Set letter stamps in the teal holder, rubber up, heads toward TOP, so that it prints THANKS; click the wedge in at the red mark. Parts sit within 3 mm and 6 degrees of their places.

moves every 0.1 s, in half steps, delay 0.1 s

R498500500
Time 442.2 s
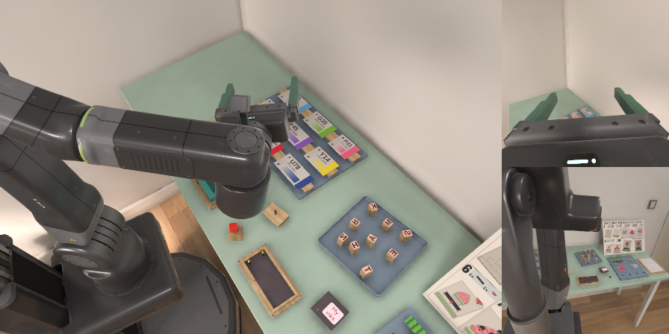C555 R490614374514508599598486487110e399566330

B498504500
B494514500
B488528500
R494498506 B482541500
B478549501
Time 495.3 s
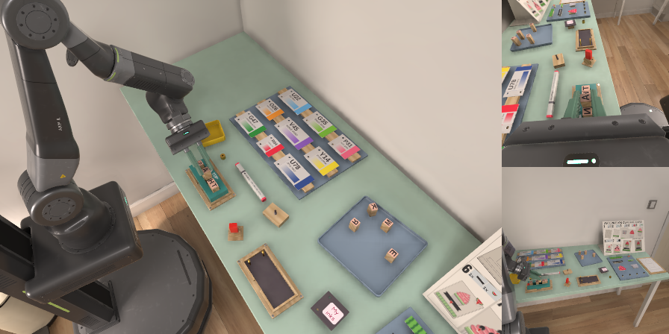C555 R446698384541562433415500448019e394577390

R500528498
R500524498
R500520498
R500516498
R500510496
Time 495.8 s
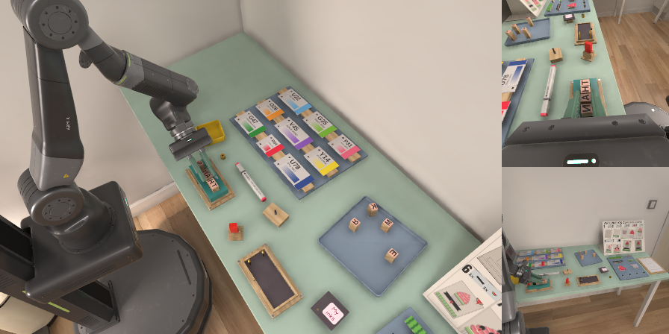C555 R446705384541561433415500448019e399581395

R500506498
R500506498
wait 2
R500506498500500500511
R500504498
hold
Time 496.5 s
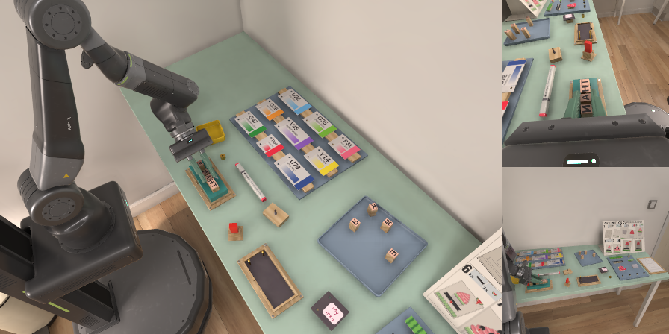C555 R446705384541561432415500448019e400582396

hold
hold
hold
R498490498
R498474500
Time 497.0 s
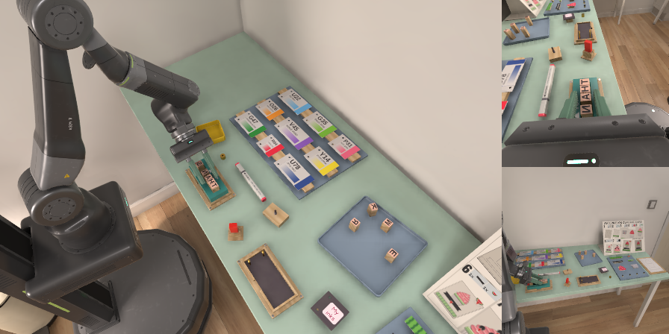C555 R446706384541561432415500448030e401582396

R514460495506498496500
R541448487511494487500
R569454477515484483500
R592476470513472485500
R606492467509466489500
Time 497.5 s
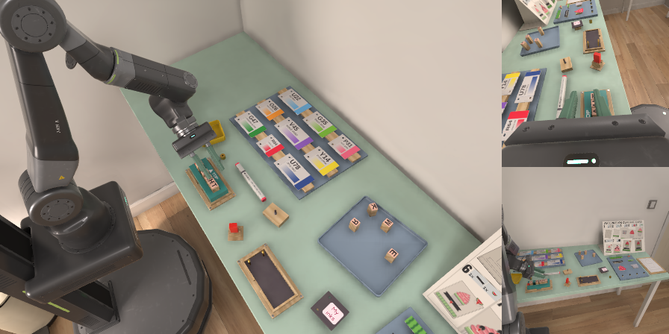C555 R455696381549562439418510443030e394576386

R610498469505462492500
R610500469503462492500
R608500467501462492500
R610498467500460494500
R610498467498458494500
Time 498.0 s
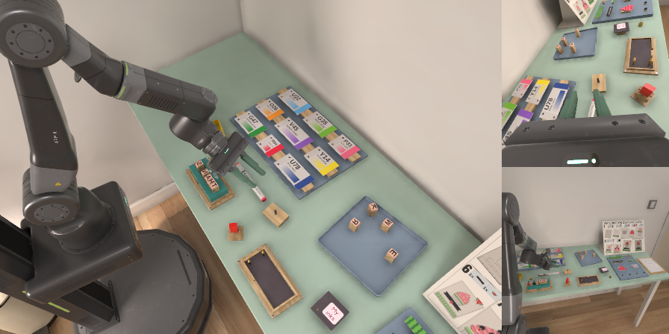C555 R485695373570561463442519421030e401577377

R608500469498458496500
R608500469496458496500
R608498469492458497500
R608498469490456499500
R608498469488456501500
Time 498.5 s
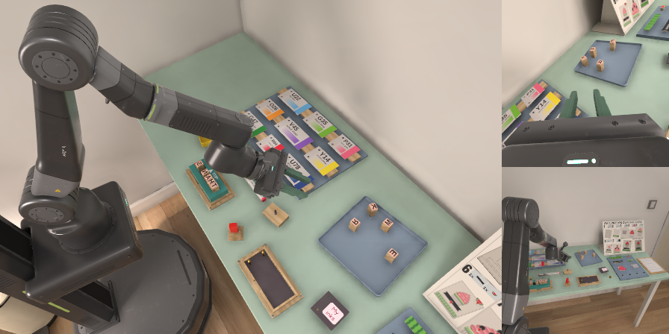C555 R515695365581557490477517404030e414583368

R608498469486456501500
R604502473484458503500
R599508477482464505500
R581516485484474505500
R556524496490486503500
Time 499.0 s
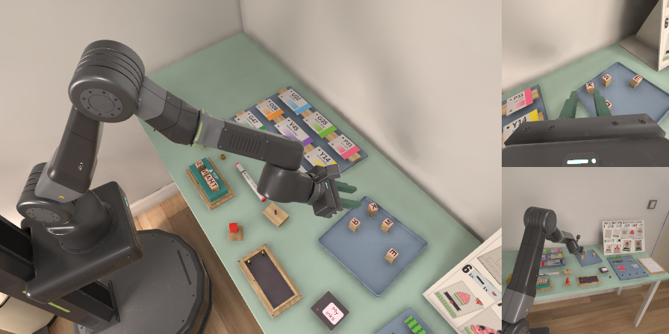C555 R543696357579560514515504401030e430595360

R532520502496494500500
R512508503
R500500502
hold
hold
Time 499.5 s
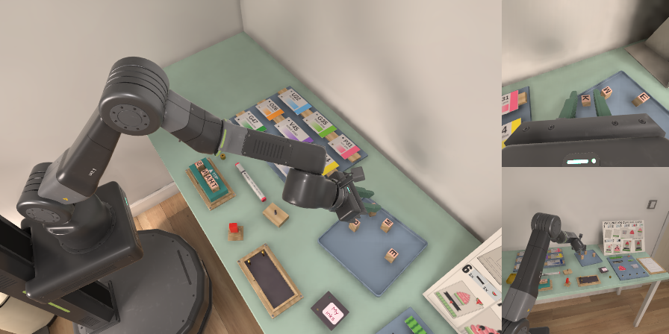C555 R552700356577562517521500402030e437602359

R502512504
R506524504500498500500
R508528503
R508524503
R506518504
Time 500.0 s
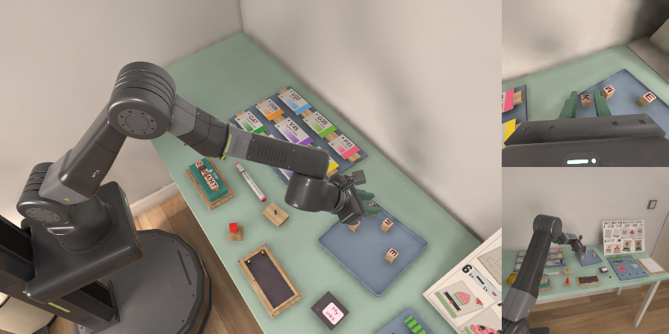C555 R553704357577562517522500402030e439605359

R504510502
R500504500
hold
hold
R496498500500500500483
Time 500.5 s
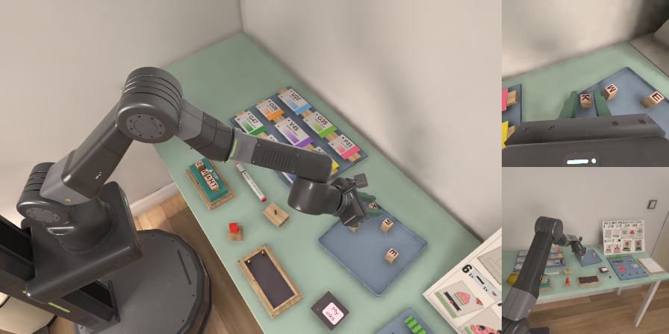C555 R555708357577562518522500402030e441607359

hold
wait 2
R498498502
hold
R498498500500500498493
R498498500500500498504
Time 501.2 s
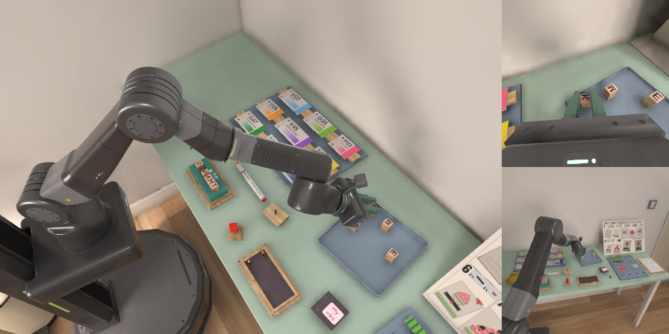C555 R555708357577562518522500402019e441607359

hold
hold
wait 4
R498480500
R498460502
R494440502500500498500
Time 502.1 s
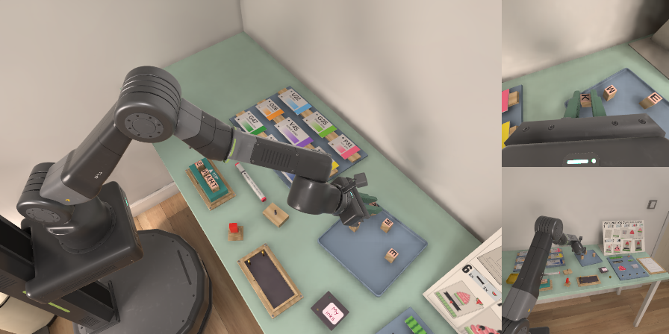C555 R555705357577561518522500402019e441607359

R486432505502504494500
R457440515509514491500
R424456525517524491500
R400476533520534493500
R392492535518540495500
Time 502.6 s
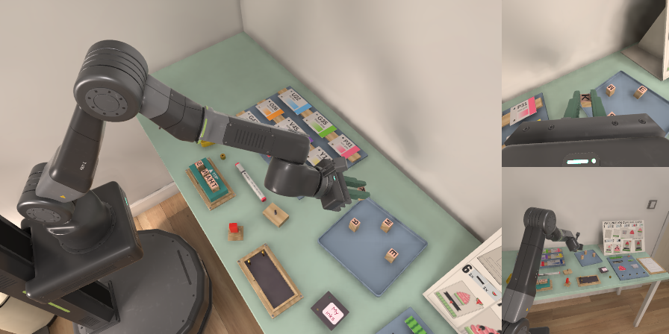C555 R543691360583555512509508401019e429594361

R390502537514540497500
R388504536512540501500
R386502534510542503500
R384502536508542503500
R384502538506540506500
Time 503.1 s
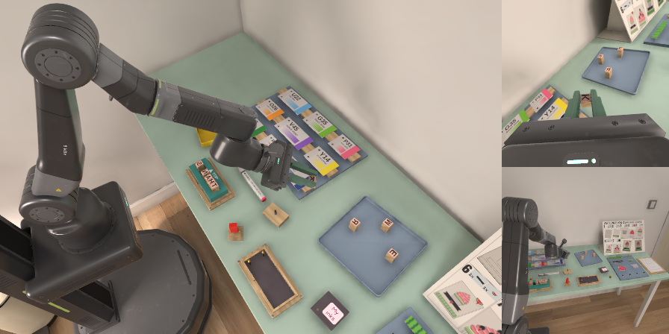C555 R513691370583554486472520406019e412582370

R384502538504540506500
R384502538502540506500
R384502538501540508500
R384500538501538510500
R384500538499538510500
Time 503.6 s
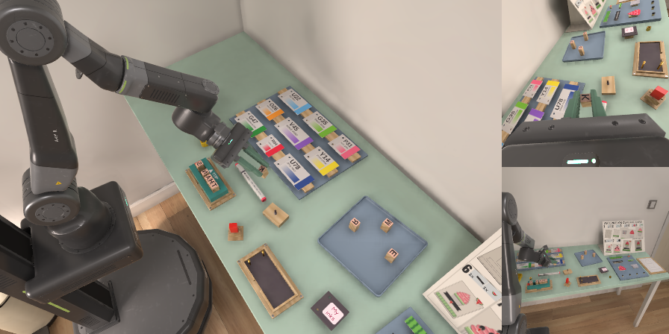C555 R482691379570559459439520423019e399576379

R384500538497538510500
R386500538495538512500
R388502538491532515500
R394506535489526515500
R416514528491514513500
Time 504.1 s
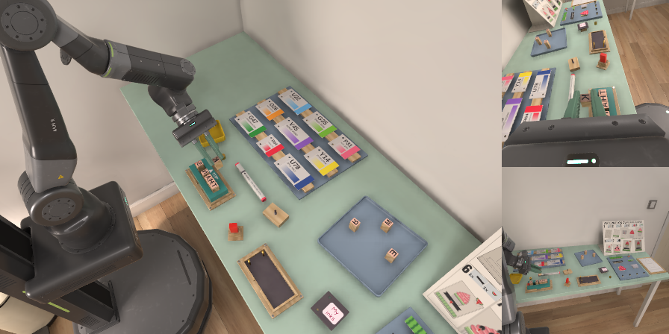C555 R451691389547562437416508446019e391575387

R445522518493502511500
R472516508494498506500
hold
R498500500
hold
R500500500
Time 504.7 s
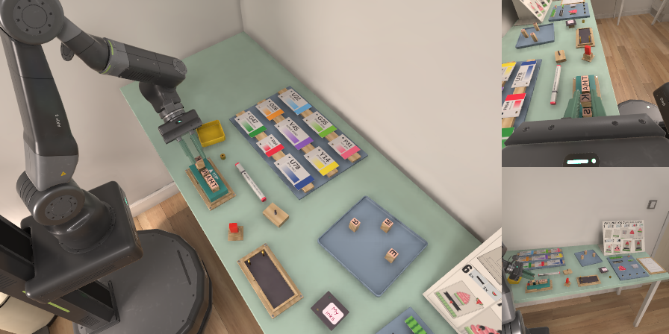C555 R441695392541561433415500448019e390577393

hold
R502500498
R502500498
hold
R500500498
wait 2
R500506498
